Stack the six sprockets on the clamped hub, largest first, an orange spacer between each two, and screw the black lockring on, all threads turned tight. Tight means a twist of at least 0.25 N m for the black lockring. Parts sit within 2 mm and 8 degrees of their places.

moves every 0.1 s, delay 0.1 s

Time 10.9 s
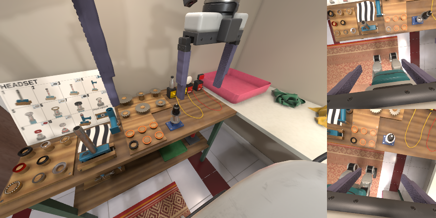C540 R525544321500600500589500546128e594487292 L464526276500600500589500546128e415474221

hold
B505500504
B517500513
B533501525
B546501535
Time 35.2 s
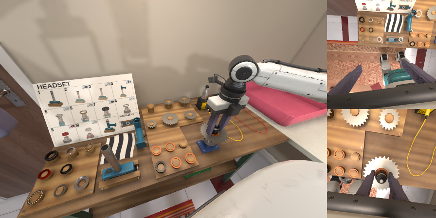C540 R553596325501600500596499529043e620538293 L438526262500600500589500546128e396482204

R500500500500500500509
hold
hold
R500499500
R500494500
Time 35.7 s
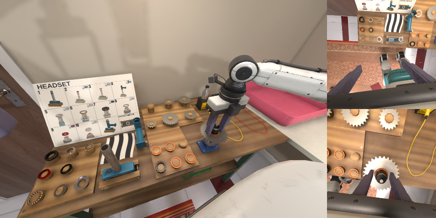C540 R553596325501600500596499529052e620538293 L438526262500600500589500546128e396482204

R500487500
R500474500
R498464502500500500540
R488466511500499500540e487477515
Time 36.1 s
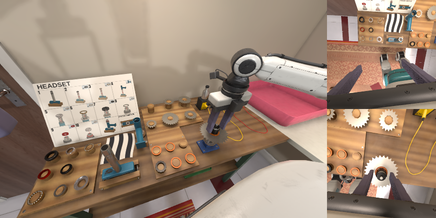C540 R553587325500600500596499529052e619535294 L438526262500600500589500546128e396482204

R476476521500499500540e479468522
R467490528500498500540
R463502532500498500533
R462507533500498500500
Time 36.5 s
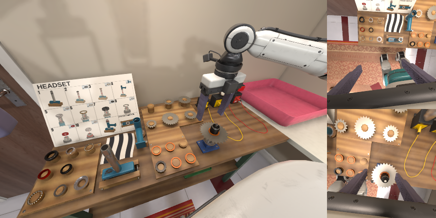C540 R540579336501600500595499531102e607522306 L438526262500600500589500546128e396482204

R461507534500497500500
R461507534501497501500
R461508534501497501500e459489521
R462511534
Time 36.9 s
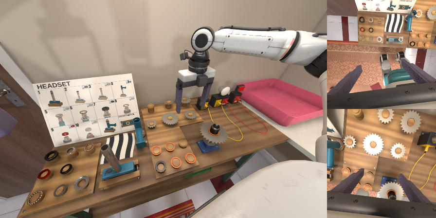C540 R525582349501600499594499535112e589515316 L438526262500600500589500546128e396482204

R464516532501498501500
R470528527501498501500
R478539520
R489544511501499500500e485514508
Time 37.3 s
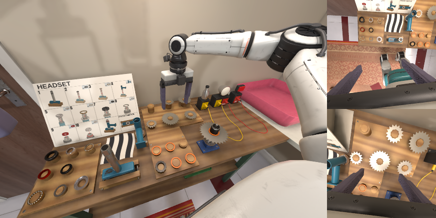C540 R510591362501600499593500537112e573519324 L438527262500600500589500546128e396482204

R497542504
R500531501
R500520500
R500509500
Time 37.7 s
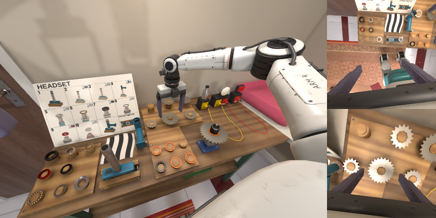C540 R508607363501600500593499538112e570524325 L438526262500600500589500546128e396482204

hold
hold
hold
hold
R501503500
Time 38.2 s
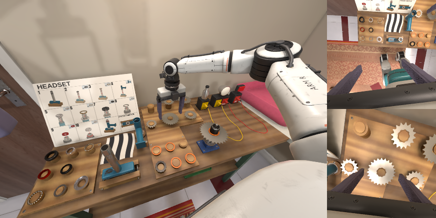C540 R508608363501600500593499538112e571524325 L438526262500600500589500546128e396483204

R501507500
R500511500500501500500
R500512500
R500511500
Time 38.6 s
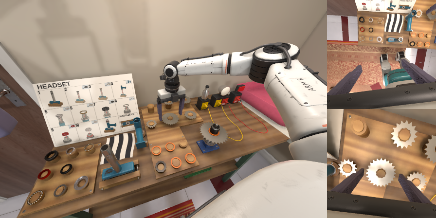C540 R509612363501600500593499537112e570526326 L438526262500600500589500546128e396482204

R500508500
hold
R500501500
R500500500500500500481
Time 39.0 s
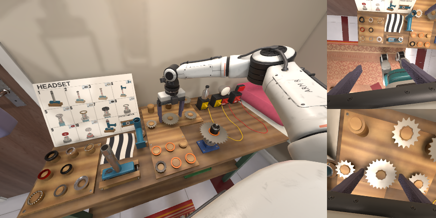C540 R509614363501600500593499537112e570527326 L438526262500600500589500546128e396483204

hold
hold
hold
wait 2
R500494500
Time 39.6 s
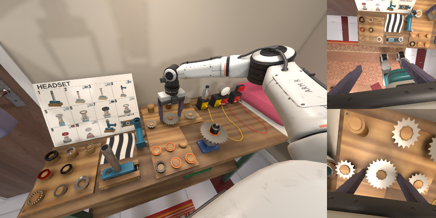C540 R509614363501600500593499537101e570527326 L438526262500600500589500546128e396483204

R500487500
R500475500
R500465499e502483496
R502455498e504479494
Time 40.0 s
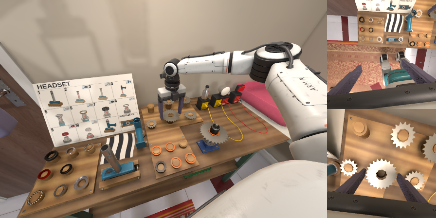C540 R509602363500600500593499537101e571523325 L438527262500600500589500546128e396483204

R505451495500501500500e508481493
R516457486500502500500e520485490
R526466477500504500500e532487485
R534478470499505500500e540494482
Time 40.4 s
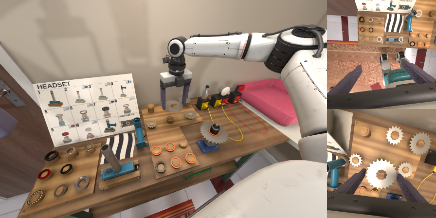C540 R515586358500600501594500534101e580515320 L438526262500600500589500546128e396483204

R538487466499505500500e544502480
R540492465499506499500e544507478
R541493465499506499500e541512477
R540494465499506500500e541517474
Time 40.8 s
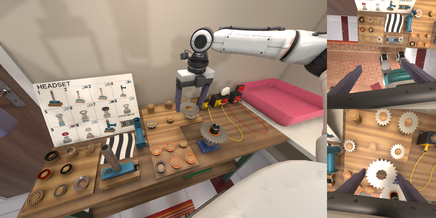C540 R534580341500600501597500525101e600518310 L438527262500600500589500546128e396483204

R540494466499506500500e538521473
R539495467499506499500e534524473
R536497469499505499500
R526506477499503499500
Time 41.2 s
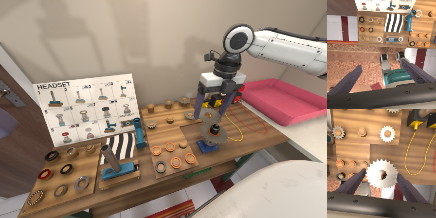C540 R549579329500600501598500518101e615529298 L438527262500600500589500546128e396483204

R516516486499502499500
R507519494
R502515498
R500508500
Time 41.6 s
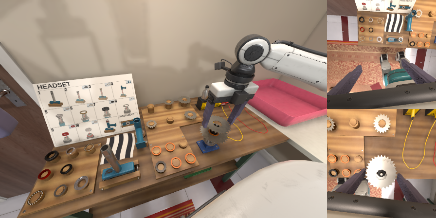C540 R553585325501600500599499516101e619535294 L438527262500600500589500546128e396483204

R500503500
hold
hold
R500502500500501500500
R500505500
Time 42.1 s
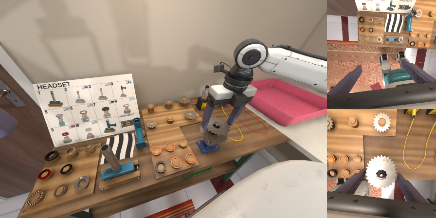C540 R553586325501600500599499516101e619535294 L438527262500600500589500546128e396483204

R500508500500501500500
R500509500
R500511499
R500513499
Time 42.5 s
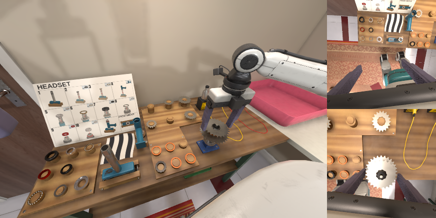C540 R553591325501600500599499515101e619536293 L438527262500600500589500546128e396483204

R500514500
R500512500
R500506500
hold
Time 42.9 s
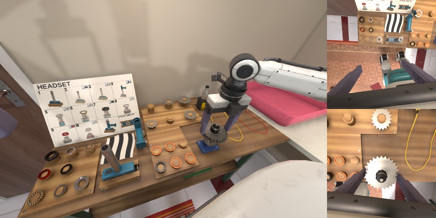C540 R553596325501600500599499515101e620537293 L438527262500600500589500546128e396483204

hold
R500500500500500500512
hold
hold
hold
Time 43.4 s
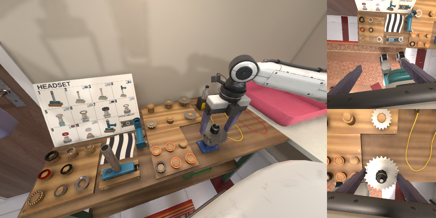C540 R553596325501600500599499515108e620537293 L438527262500600500589500546128e396483204

hold
hold
R500497500
R500491500
R500481500
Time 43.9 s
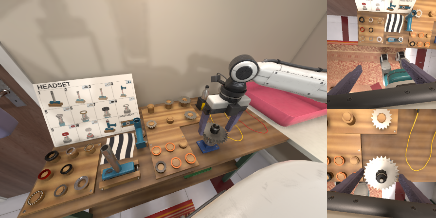C540 R553595325501600500599499515113e620537293 L438527262500600500589500546128e396483204

R500469500
R493467495500499500460
R481474486500497500460
R470486478500495500460e487476514
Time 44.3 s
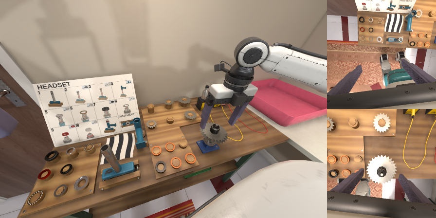C540 R549581322500600501599499516113e617532296 L438527262500600500589500546128e396483204

R464501473499494500500
R463513472499494500460
R464522473499494501468
R470531477499495501500
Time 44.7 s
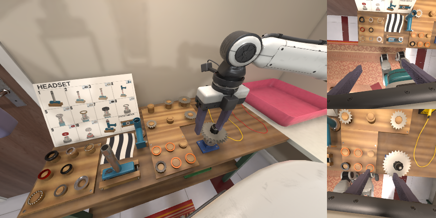C540 R534585311501600501597499525073e608522305 L438527262500600500589500546128e396482204

R479541484499496501500e481496516
R488545491
R495544496
R499536499
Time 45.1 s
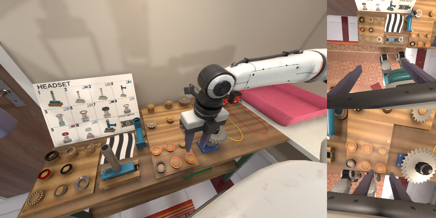C540 R528603306501600500596499528052e600522311 L438527262500600500589500546128e396482204

R500523500
R500512500
R500505500
hold
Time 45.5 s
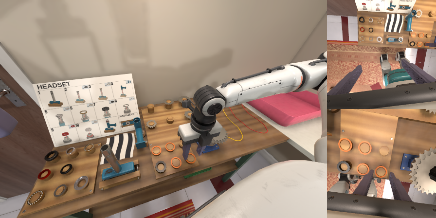C540 R528610306501600500596499529052e600525312 L438527262500600500589500546128e396483204

hold
R500503500
R499507500
R499510500
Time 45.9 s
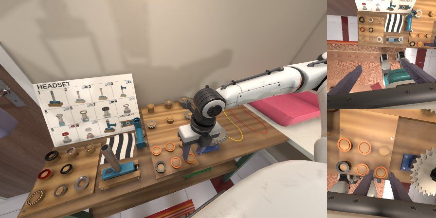C540 R527612306501600500596500529052e600526313 L438527262500600500589500546128e396483204

R499511499
R500510499
R500508500e499508502
hold
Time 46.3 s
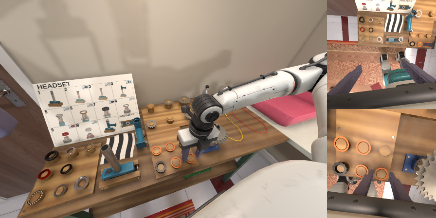C540 R527616306501600500596499529052e599528314 L438527262500600500589500546128e396483204

hold
hold
R500500500500500500483
hold
hold
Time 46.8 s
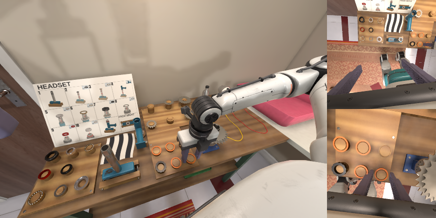C540 R527616306501600500596500528046e599529314 L438527262500600500589500546128e396483204

hold
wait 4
R500495500
R500487500
R500476500
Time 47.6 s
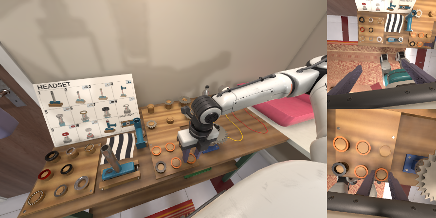C540 R527614306501600500596500528043e599528313 L438527262500600500589500546128e396483204

R500466500
R501456501
R503451503
R512453509
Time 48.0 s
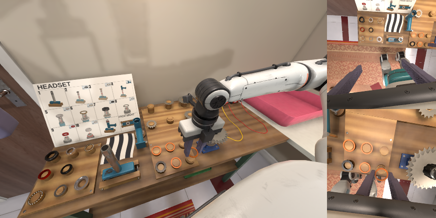C540 R528596306500600500596500529043e603523310 L438527262500600500589500546128e396483204

R521458516
R531469522
R537479527
R540486530
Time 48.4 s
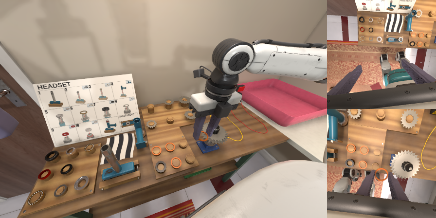C540 R540581315500600500596501529043e613528301 L438527262500600500589500546128e396483204

R538491528
R528503521501500499500
R518514514
R509518507
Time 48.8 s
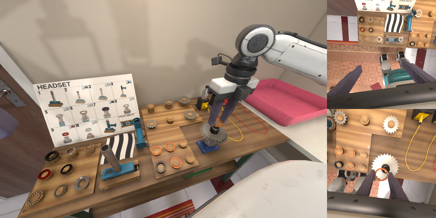C540 R551581324500600500596500529043e618534295 L438527262500600500589500546128e396483204

R503516502
R500509500
hold
R500500501
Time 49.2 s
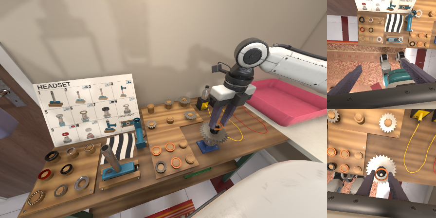C540 R553586325500600500596500529043e619536294 L438527262500600500589500546128e396483204

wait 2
R500502500
R500505500
R500508500
R500509500
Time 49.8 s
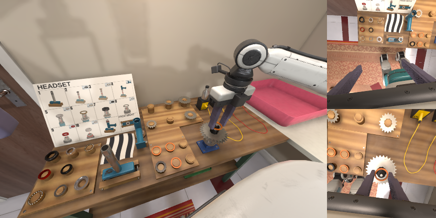C540 R553588325500600500596500529043e619536294 L438527262500600500589500546128e396483204

R500511500
R500512500
R500513500
R500512500
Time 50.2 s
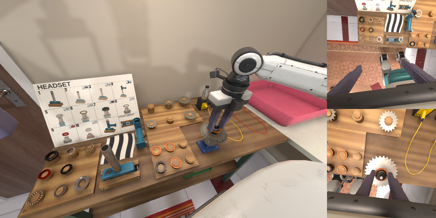C540 R553593325500600500596500529043e620537293 L438527262500600500589500546128e396483204

R500507500
hold
hold
R500500500500500500510
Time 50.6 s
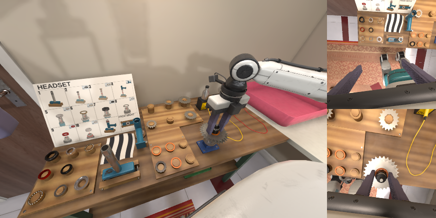C540 R553595325500600500596500529043e620538293 L438527262500600500589500546128e396483204

R500500500500500500509
hold
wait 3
R500499500
R500494500
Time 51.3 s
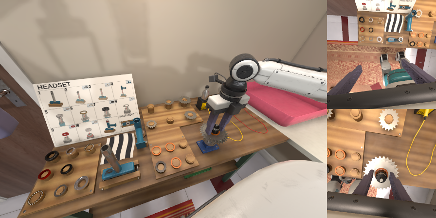C540 R553595325500600500596500529052e620538293 L438527262500600500589500546128e396483204

R500486500
R500474501
R499465504500500500540
R495468519501500500540e488482513
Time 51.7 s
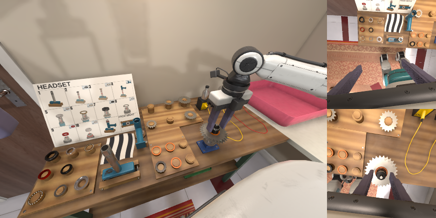C540 R553584326500600500596500529052e619535295 L438527262500600500589500546128e396483204

R491479535501500500540e484478518
R489492546501500500540e482479519
R488502549502500501534
R488505551503500501500
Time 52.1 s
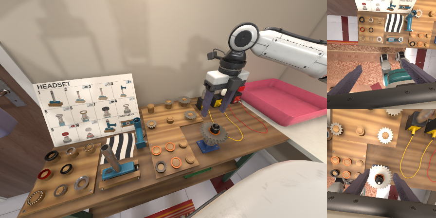C540 R548579344500600502596500529095e611526303 L438526262500600500589500546128e396482204

R488506552
R487507552503500500500
R487507552e471490520
R488506552503500501500e469491519
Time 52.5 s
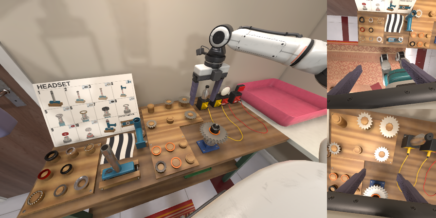C540 R543581363499600504596500529100e598521312 L438526262500600500589500546128e396482204

R488506552504500501500e466495520
R487507551e463499519
R487508551503500501500e458502520
R488515549503500501500
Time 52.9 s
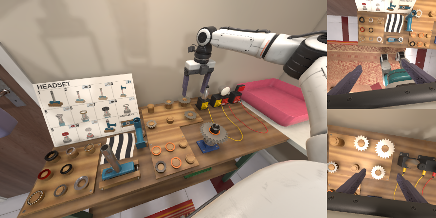C540 R537584388498600507596500528100e581520321 L438527262500600500589500546128e396482204

R490525543503500500500
R493534531503500500500
R496538518
R500531508
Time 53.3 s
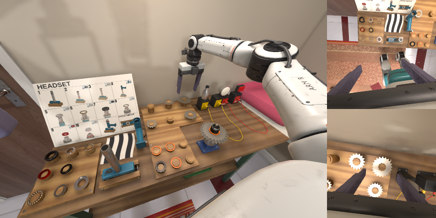C540 R534596401497600509596500528100e567528327 L438527262500600500589500546128e396482204

R500520503
R500509501
R500503500
hold
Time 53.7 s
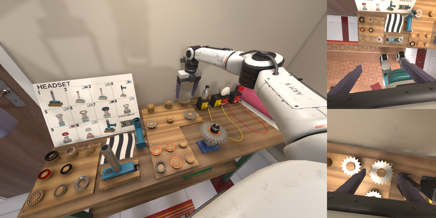C540 R534602402497599510596500528100e567531327 L438527262500600500589500546128e396483204

hold
R500504500
R500508500
R500511499
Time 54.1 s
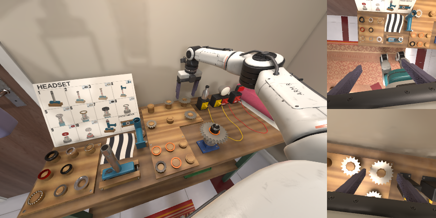C540 R534603402497599510596500528100e567532327 L438527262500600500589500546128e396483204

R500512499
R501511500
R501508500
R500504500
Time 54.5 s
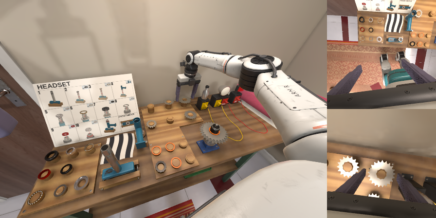C540 R534607402497599510596500528100e567534327 L438527262500600500589500546128e396483204

R500502500
hold
R500500500500499500481
hold
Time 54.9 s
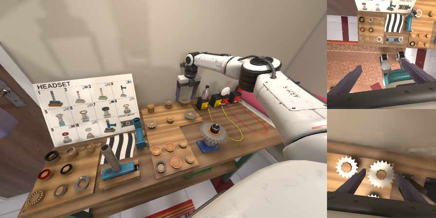C540 R534608402497599510596500528100e567534327 L438527262500600500589500546128e396483204

hold
hold
hold
hold
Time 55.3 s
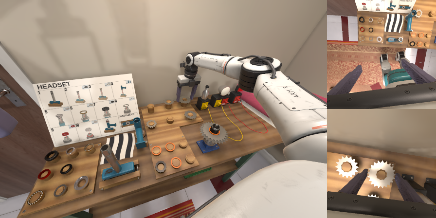C540 R534608402497599510596500529089e567534327 L438527262500600500589500546128e396483204

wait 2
R500494500e499495500
R500487500e498490500
R499474500
R500463498
R502456490
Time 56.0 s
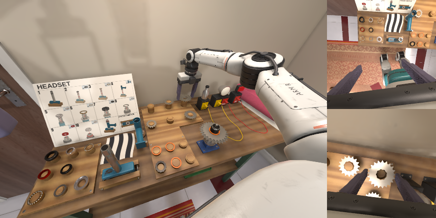C540 R534600402497599510596500529089e568528327 L438527262500600500589500546128e396482204

R505457479500498500500
R509468464500496500500
R512482453499496500500e549488480
R513491448499495500500e548494477
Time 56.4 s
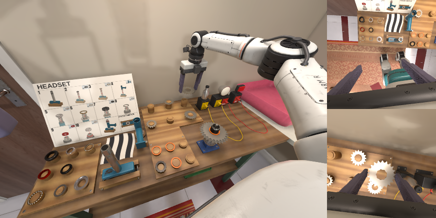C540 R537584388497599511594499533089e584521320 L438527262500600500589500546128e396483204

R513494446498495500500e544501476
R513496446498495500500e540506476
R513496446498495500500
R513495446499495500500
